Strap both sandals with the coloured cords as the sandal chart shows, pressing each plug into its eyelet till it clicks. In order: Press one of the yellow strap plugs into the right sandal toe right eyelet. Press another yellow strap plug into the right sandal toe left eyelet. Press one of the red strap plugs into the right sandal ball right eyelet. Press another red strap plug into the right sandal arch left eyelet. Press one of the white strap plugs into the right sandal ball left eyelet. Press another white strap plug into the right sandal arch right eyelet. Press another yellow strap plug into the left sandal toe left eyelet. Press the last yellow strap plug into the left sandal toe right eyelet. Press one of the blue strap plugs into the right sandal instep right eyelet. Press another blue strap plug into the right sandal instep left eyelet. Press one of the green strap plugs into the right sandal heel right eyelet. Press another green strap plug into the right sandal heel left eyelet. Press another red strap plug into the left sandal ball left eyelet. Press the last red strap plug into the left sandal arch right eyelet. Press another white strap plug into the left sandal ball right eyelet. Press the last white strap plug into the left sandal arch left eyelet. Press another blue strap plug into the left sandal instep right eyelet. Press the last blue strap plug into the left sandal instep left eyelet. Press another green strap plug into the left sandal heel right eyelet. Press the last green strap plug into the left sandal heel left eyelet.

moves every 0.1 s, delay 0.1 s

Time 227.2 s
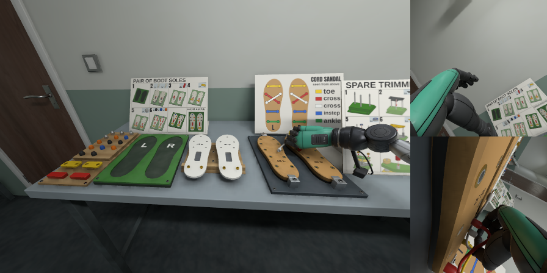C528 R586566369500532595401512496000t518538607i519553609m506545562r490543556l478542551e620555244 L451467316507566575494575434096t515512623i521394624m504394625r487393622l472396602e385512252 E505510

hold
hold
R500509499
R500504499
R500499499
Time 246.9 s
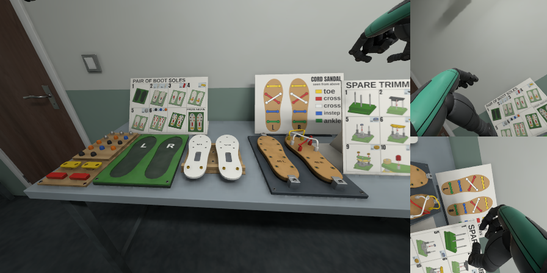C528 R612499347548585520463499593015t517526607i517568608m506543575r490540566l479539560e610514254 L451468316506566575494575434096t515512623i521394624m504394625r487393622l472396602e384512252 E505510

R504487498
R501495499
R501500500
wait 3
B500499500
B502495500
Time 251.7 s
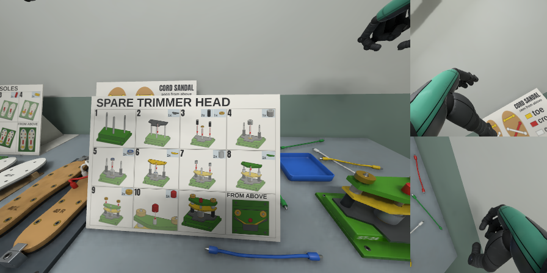C528 R613495346544588518466498594015t517526607i517568608m506543575r490540566l479539560e606509256 L451468316507566575494575434096t515512623i521394624m504394625r487393622l472396602e384512252 E505510

hold
E498500
E482501
E453501
E417502
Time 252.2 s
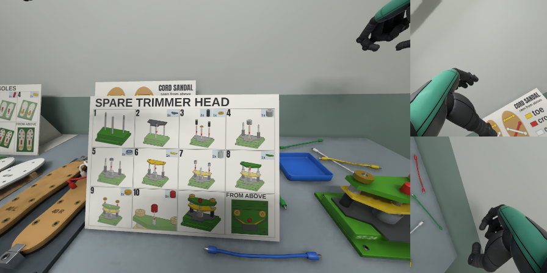C528 R611495348544588518465498593015t517526607i517568608m506543575r490540566l479539560e605509257 L450468315506566575495575434096t515512623i521394624m504394625r487393622l472396602e384512250 E504511

E387503
E372503
E375503
E396502
E431502
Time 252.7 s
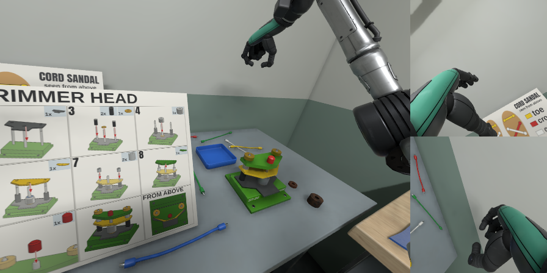C527 R538495386530588538423498564015t517526607i517568608m506543575r490540566l479539560e577509304 L413468279468566568528575440096t515512623i521394624m504394625r487393622l472396602e387512190 E474511

hold
hold
hold
hold
hold
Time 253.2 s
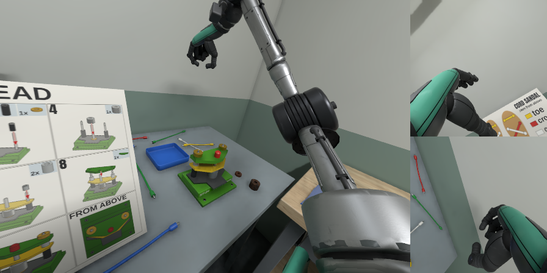C525 R500495390520588544410498545015t517526607i517568608m506543575r490540566l479539560e557510320 L403469257453566559541575448096t515512623i521394624m504394625r487393622l472396602e399513164 E460512

hold
R500512502496502502500
R501527504492503505500
R502542507489505508500
R502549508486506509500
R502553508485507510500
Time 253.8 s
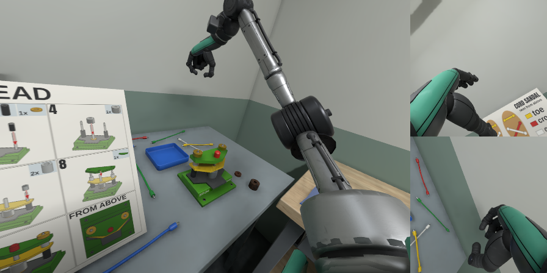C525 R500508391515594532413497550015t517526607i517568608m506543575r490540566l479539560e561518322 L403469256453566559541575448096t515512623i521394624m504394625r487393622l472396602e399513164 E460512

R502553508485507510500
R502553508485506510500e516522502
R502553508484506510500e513521501
R503554508485507510500e512523501
R502555508485507510500e510525500
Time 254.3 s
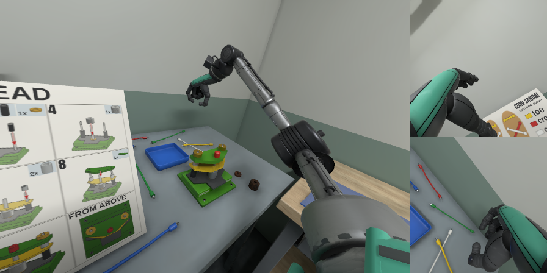C525 R500533394501600507419497559015t517526607i517568608m506543575r490540566l479539560e567528323 L403469256453566559541575448096t515512623i521394624m504394625r487393622l472396602e399513164 E460512

R502554507486506510500e509522500
R503554507487506509500e508521499
R502551505491504506500
R501546503495502504500
R500537501498501502500
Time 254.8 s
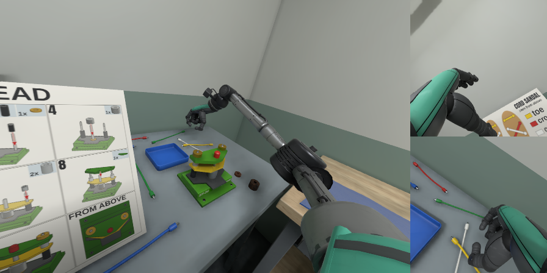C525 R500562397485598484426500568015t517526607i517568608m506543575r490540566l479539560e571540323 L403469257453566559541575448096t515512623i521394624m504394625r487393622l472396602e399513164 E460512

R501527500
R500514499
R500504500500500500500
R500500500
hold
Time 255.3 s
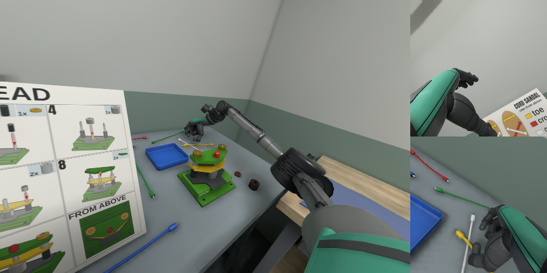C525 R500574397483597483427500568015t517526607i517568608m506543575r490540566l479539560e573545322 L403469257453566559541575448096t515512623i521394624m504394625r487393622l472396602e399513164 E460512

Rt500502500i500497500
R499502497501502499500t500501499i500498499
R496505493502504497500t501507497i501493497m500500498r500500498l500500498
R493509489503506496500t500503500i500497500m500501500r500500499l500499500
R492511488504507496500t500504499i500496499m500500499r500500499l500500499
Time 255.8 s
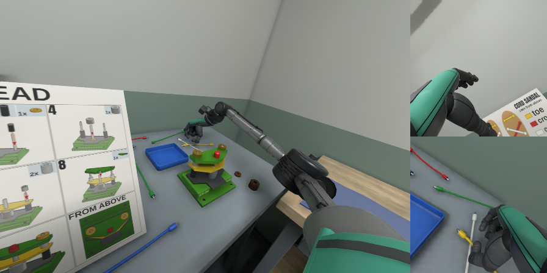C525 R499575396485598485430500571009t517530605i518564606m507543574r490540565l479540559e574545322 L403469257453566559541575448096t515512623i521394624m504394625r487393622l472396602e399513164 E460512

R493510489504506496500t500498502i500500502m500500501r500500501l500500501
R494507491503505497500t500500499i500498500
R497504495t501505498i501494498m500500498r500501498l500500498
Rt500500501i500501500m500501500r500500501l500500501
Rm500500501r500500501l500500501
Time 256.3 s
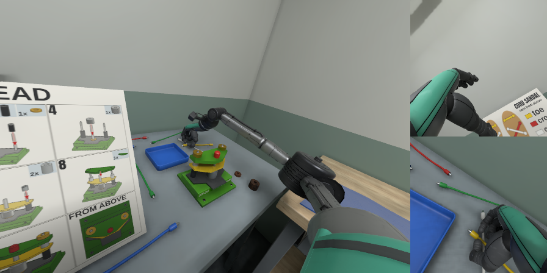C525 R496580392489599491436500577003t518533605i518559606m507543573r490541565l479539558e578546320 L403469257453566559541575448096t515512623i521394624m504394625r487393622l472396602e399513164 E460512

Ri499504502
Rt500499500
R500501500
R500502500
R500502500
R500502499
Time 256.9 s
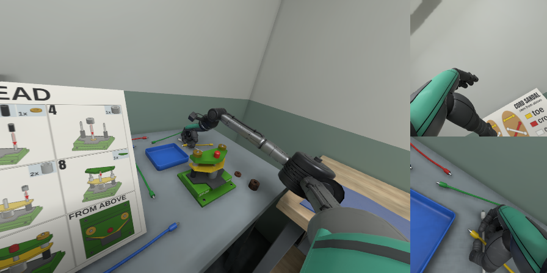C525 R496580392489599491436500577008t518531606i518563608m507543575r490540566l478539560e578546320 L403469257453566559541575448096t515512623i521394624m504394625r487393622l472396602e399513164 E460512

R500502499
R500503500
R500503500
R500503500
R500502500
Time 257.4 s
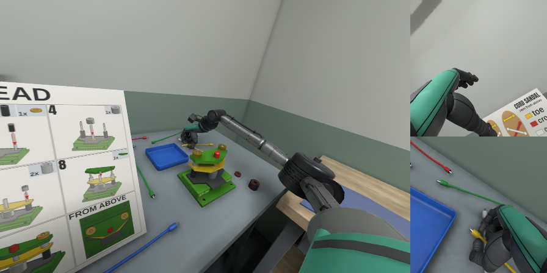C525 R496582392489599491436500577008t518531606i518563608m507543575r490540566l478539560e578546320 L403469257453566559541575448096t515512623i521394624m504394625r487393622l472396602e399513164 E460512

R500503500
R500500500
hold
hold
hold
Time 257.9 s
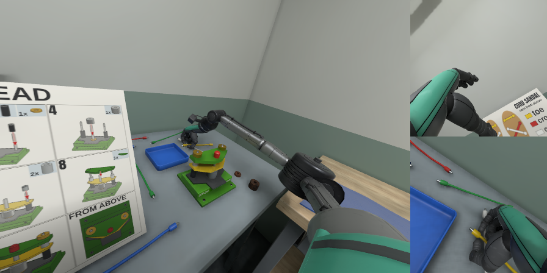C525 R496582392489599491436500577008t518531606i518563608m507543575r490540566l478539560e578546320 L403469257453566559541575448096t515512623i521394624m504394625r487393622l472396602e399513164 E460512

hold
hold
hold
R502499501500500499500
R503498501
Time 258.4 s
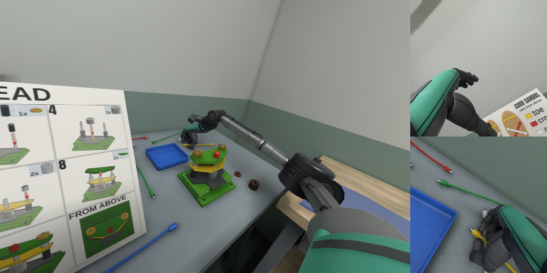C525 R496582392489599491436500577008t518531606i518563608m507543575r490540566l478539560e578546320 L403469257453566559541575448096t515512623i521394624m504394625r487393622l472396602e399513164 E460512

R503499501
R502500501
hold
R501500500
Rt500502500i500497500
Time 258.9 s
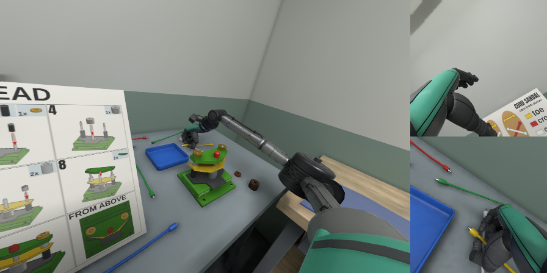C525 R497581393490599491436500577008t518531606i518563608m507543575r490540566l478539560e578546320 L403469257453566559541575448096t515512623i521394624m504394625r487393622l472396602e399513164 E460512

Rt500505500i501495500
hold
Ri501495500
Ri500495500
Rt500501500i500495500
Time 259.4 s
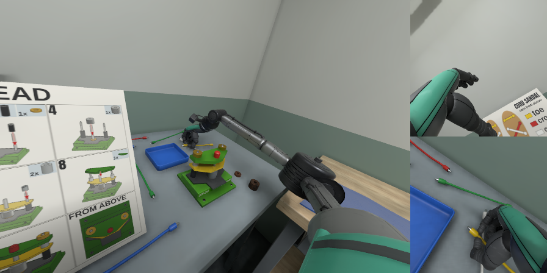C525 R497581393490599491436500577001t518535606i519559608m507543575r490540566l478539560e578546320 L403469257453566559541575448096t515512623i521394624m504394625r487393622l472396602e399513164 E460512

Rt500502500i501494499
Rt500503500i501494499
Rt500503500i500499499
Rt500503500
Rt500503498i501494497m500500499r500500499l501500499
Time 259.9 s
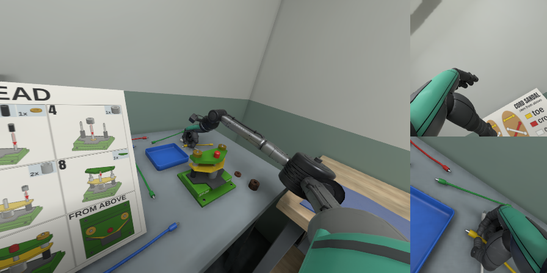C525 R497581393490599491436500577000t518537607i519555609m507543575r490540566l478539560e578546320 L403469257453566559541575448096t515512623i521394624m504394625r487393622l472396602e399513164 E460512

Rt501509494i502488493m500500497r500500497l501500498
Rt501509494i502487493l501500497
R500498500t501508495m500500497r500500497
R499495499t500511494i500489493m500500497r500500497l501500497
R499492499t500512493i500488492m500500497r500500497
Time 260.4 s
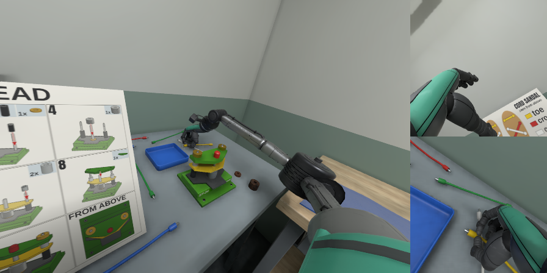C525 R498581393490599491436500577000t519537606i521552608m507543571r490540563l479539557e578546320 L403469257453566559541575448096t515512623i521394624m504394625r487393622l472396602e399513164 E460512

R500490500m500500497r500500497l500500498
R500493500t501513493i502487492m500500497r500500497l500500498
R500497500m500500497l500500498
Rt502514492i503486491m500500497r500501497l500501498
Rm500500497l500501498
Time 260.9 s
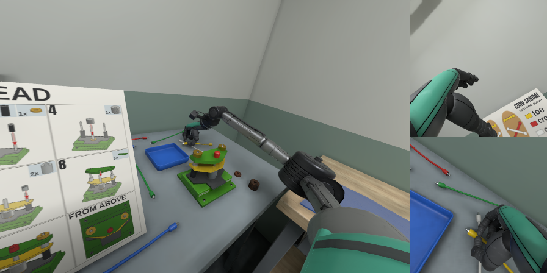C525 R497578392490599491436500577000t518537606i520552608m507543567r491540559l479539554e578545320 L403469257453566559541575448096t515512623i521394624m504394625r487393622l472396602e399513164 E460512

Rt502515491i503486490m500501498
Ri503485490m500501498r499501499l500501499
R501497500l500501499
R505487503t502516490m500501499r499501499
R509474507i504484489r500501499
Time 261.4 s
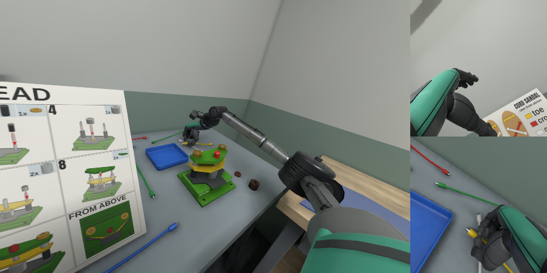C525 R497578392490599491436500577000t518537606i519552608m507544563r490541557l478541551e578545320 L403469257453566559541575448096t515512623i521394624m504394625r487393622l472396602e399513164 E460512

R513462511t502517490
R514455513i504484488r500501499
R514451512501500500500t502518489
R512450509502500499500i504483488
R506449504504499498500i504483487r500501500e489479502
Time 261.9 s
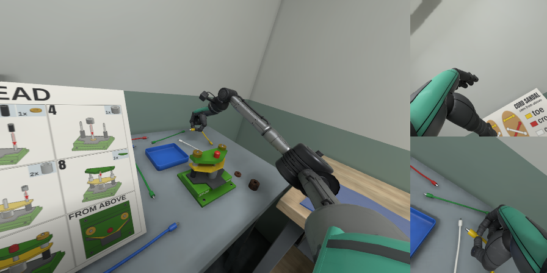C525 R504559398490599491436500577000t518538606i519552608m507545563r490542556l478541551e574540322 L403469257453566559541575448096t515512623i521394624m504394625r487393622l472396602e399513164 E460512

R499448498507498497500t502518488
R495447493509497497500t502519488
R492448491510497496500
R491448491510498496500
R490449490510497496500
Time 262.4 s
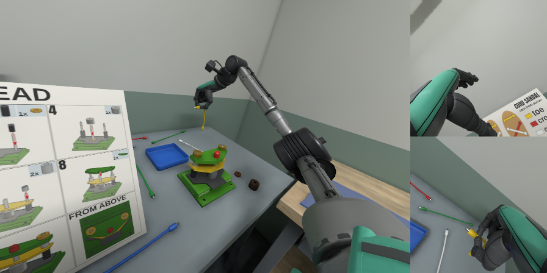C525 R504532397494600503433494574000t518538606i519552608m507545563r490543556l478541551e568530323 L403469257453566559541575448096t515512623i521394624m504394625r487393622l472396602e399513164 E460512

R491449489510497497500
R491450490509497497500
R492452491509498497500e483473496
R492457491508498497500e485475494
R494466493507498497500e490480493
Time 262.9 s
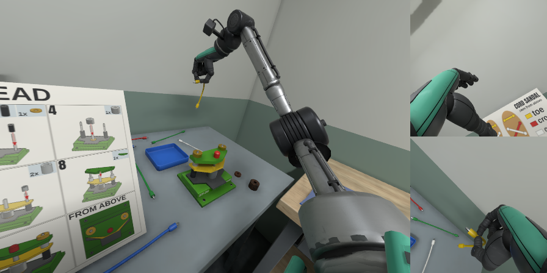C525 R499507393500598520429486569000t518538606i519552608m507545563r490543556l478541551e560518322 L403469257453566559541575448096t515512623i521394624m504394625r487393622l472396602e399513164 E460512

R496476495505498498500e492486495
R498486498e494493498
Ri504482487e498497499
hold
hold
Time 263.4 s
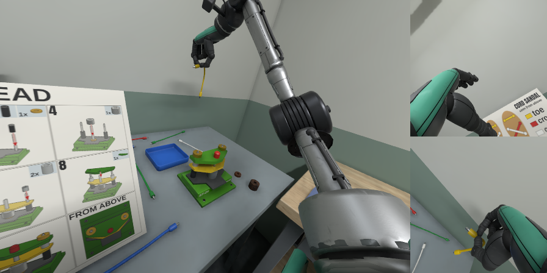C525 R497496391502596527427483566000t518538606i519552608m507545563r490543556l478541551e556512320 L403469257453566559541575448096t515512623i521394624m504394625r487393622l472396602e399513164 E460512

hold
B499501501
B497506507
B493513517
B488521527
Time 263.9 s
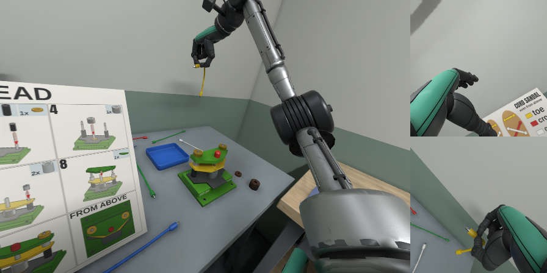C525 R498496391502596527427483566000t518538606i519552608m507545563r490543556l478541551e556511319 L403469257453566558541575448096t515512623i521394624m504394625r487393622l472396602e398513163 E460512

B483528536
B480535544
B476540551
B473544556
B471547560
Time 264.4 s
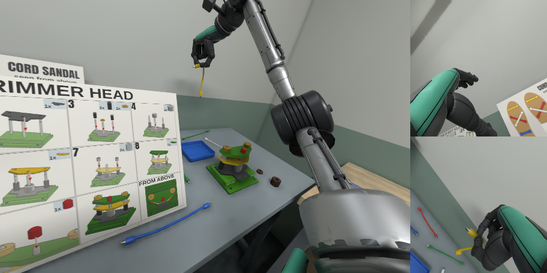C525 R497496391502596527427483566000t518538606i519552608m507545563r490543556l478541551e556511320 L403469257453566559541575448096t515512623i521394624m504394625r487393622l472396602e399513164 E460512

B471548562
B471548563
B471547561
R502500500 B473545557
B476540552
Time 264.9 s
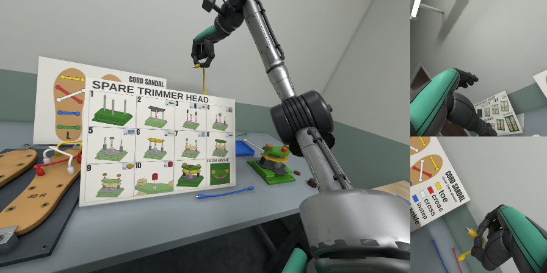C525 R497496391502596527427483566000t518538606i519552608m507545563r490543556l478541551e557511320 L403469257453566559541575448096t515512623i521394624m504394625r487393622l472396602e399513164 E460512

B479535545
B483529537
B487522528
B492514518
B496507508
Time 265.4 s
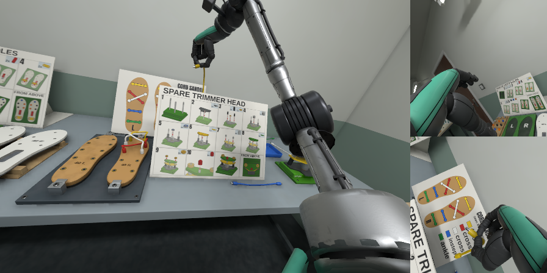C525 R497495391502596527427483566000t518538606i519552608m507545563r490543556l478541551e557512321 L403469256453566559541575449096t515512623i521394624m504394625r487393622l472396602e399513165 E460512

hold
hold
hold
hold
hold
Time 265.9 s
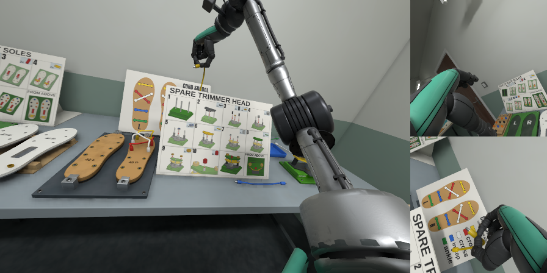C525 R498496391502596527427483566000t518538606i519552608m507545563r490543556l478541551e556511320 L403469257453566559541575448096t515512623i521394624m504394625r487393622l472396602e399513164 E460512

hold
hold
hold
hold
hold
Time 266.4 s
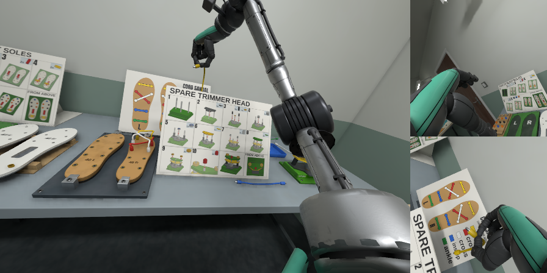C525 R497496391502596527427483566000t518538606i519552608m507545563r490543556l478541551e556512320 L403469257453566559541575448096t515512623i521394624m504394625r487393622l472396602e399513164 E460512

E512499
E539496
E572493
E600490
E612489
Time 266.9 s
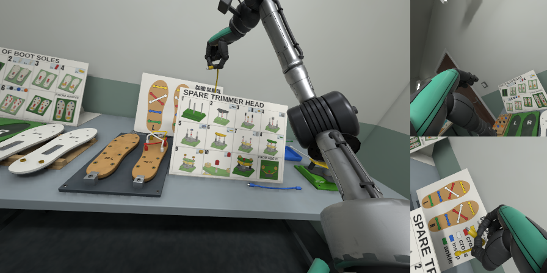C526 R517495390505596526435483575000t518538606i519552608m507545563r490543556l478541551e567511313 L407469268460566564535575444096t515512623i521394624m504394625r487393622l472396602e392513177 E467511

E603490
E574493
hold
hold
hold
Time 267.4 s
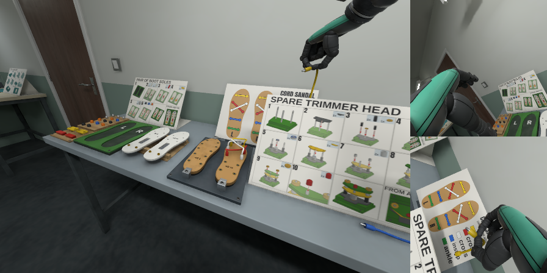C526 R589496366516596521475483595000t518538606i519552608m507545563r490543556l478541551e599512274 L436469305493566575506575434096t515512623i521394624m504394625r487393622l472396602e382513230 E494508

hold
hold
hold
R499500500500500499500
R491503500500498496500
R481506500500496491500
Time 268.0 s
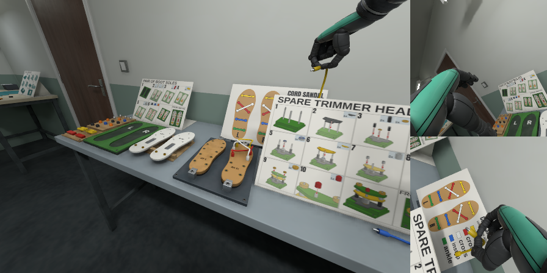C526 R589496365519596521475484595000t518538606i519552608m507545563r490543556l478541551e599512274 L437469306494566575505575434096t515512623i521394624m504394625r487393622l472396602e382513232 E495508

R470510499499495487500
R463513499499494484500
R455518499499493483500
R451522499499493484500
R449524498499494485500e488503509
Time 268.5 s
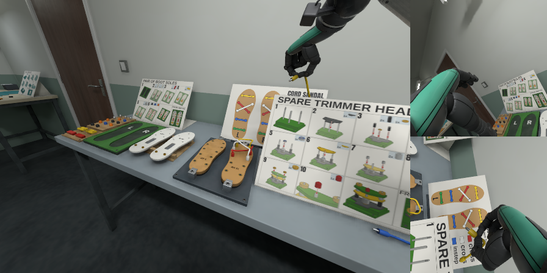C526 R573503365539589523463492593000t518538606i519552608m507545563r490543556l478541551e597514276 L437469306494566575505575434096t515512623i521394624m504394625r487393622l472396602e382513232 E495508

R449525498499494487500e486501509
R449525497499494488500
R449527497499495489500
R449527497500496489500
R450527497500496490500
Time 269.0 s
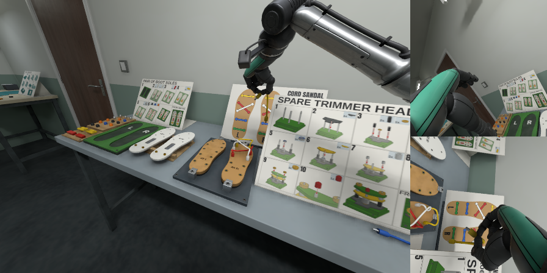C526 R547516364556578526454503589000t518538606i519552608m507545563r490543556l478541551e589516282 L437469306494566575505575434096t515512623i521394624m504394625r487393622l472396602e382513232 E495508

R450527497499496491500e472501511
R450528497499496492500
R451527497500496492500
R451528497500497493500
R451528497500497493500
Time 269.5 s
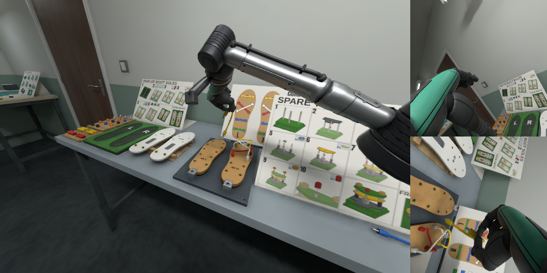C526 R521530363566569530449512585000t518538606i519552608m507545563r490543556l478541551e574517288 L437469306494566575505575434096t515512623i521394624m504394625r487393622l472396602e382513232 E495508

R453530498500497492500
R462534506500497493500e464508504
R474539516500497495500
R493538528
R509534537
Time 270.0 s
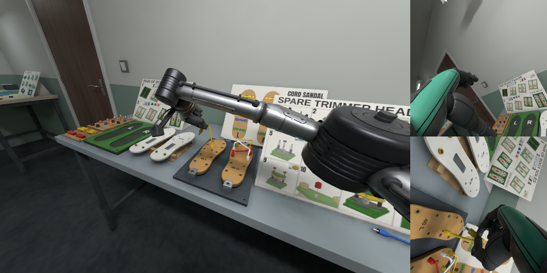C526 R502548367572561533447519583000t518538606i519552608m507545563r490543556l478541551e555522291 L437469306494566575505575434096t515512623i521394624m504394625r487393622l472396602e382513232 E495508

R522526543
R527520544
R527517542
R524515538
R520512531
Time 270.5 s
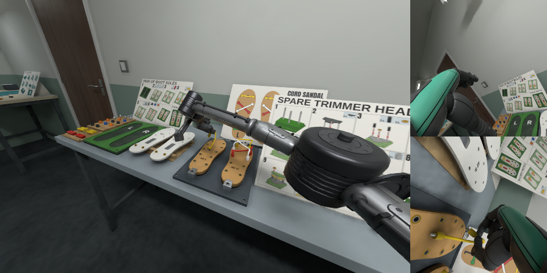C526 R513560388572561532447519583000t518538606i519552608m507545563r490543556l478541551e550530293 L437469306494566575505575434096t515512623i521394624m504394625r487393622l472396602e382513232 E495508

R516509524
R509504513
R504501505
hold
hold
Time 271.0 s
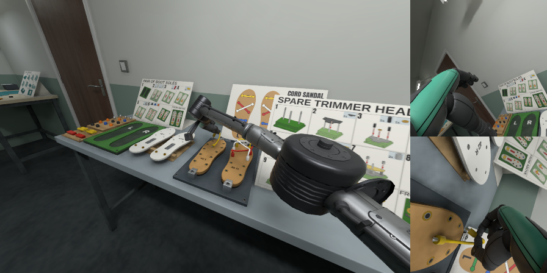C526 R518563396572561533447519583000t518538606i519552608m507545563r490543556l478541551e544533292 L437469306494566575505575434096t515512623i521394624m504394625r487393622l472396602e382513232 E495508

R500500500502500496500
R498501499504500492500
R496502497506500489500
R497502496507501487500
R497503497507501487500
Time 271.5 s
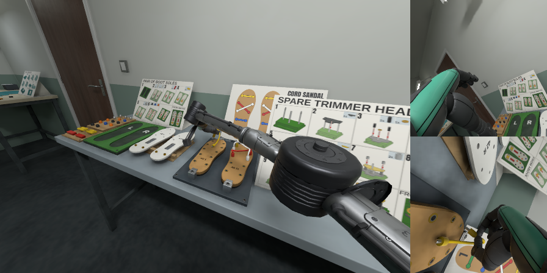C526 R517564396579550536449519584000t518538606i519552608m507545563r490543556l478541551e543534292 L437469306494566575505575434096t515512623i521394624m504394625r487393622l472396602e382513232 E495508

R496503497507500488500
R497502497506500489500
R498501498504500492500e495508499
R499502499502500495500
R500504499
